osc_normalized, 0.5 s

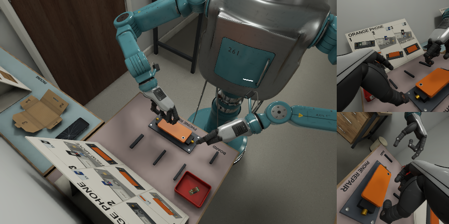R 470 -166 74, 13 8 -99, 23 97 11, 33, tips 15 14 108, 16 80 109, 6 44 74. L 485 6 114, 9 -57 -82, -88 33 -33, 47, tips 15 -4 125, 15 -89 125, 6 -44 74. Base. Camera 859 46 739, -52 -26 -81, -48 88 2

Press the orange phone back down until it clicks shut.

[0.110, -0.544, 0.216, 0.144, -0.345, -0.316, 0.33, 0.000, 0.000, 0.000, 0.000, 0.000, 0.000, 0.000, 0.000, 0.000, 0.000, 0.000, 0.000, 0.000, 0.000, 0.000, 0.01, 0.000, 0.000, 0.000, 0.000, 0.000, 0.000, 0.000, 0.000, 0.000, 0.000, 0.000, 0.000]
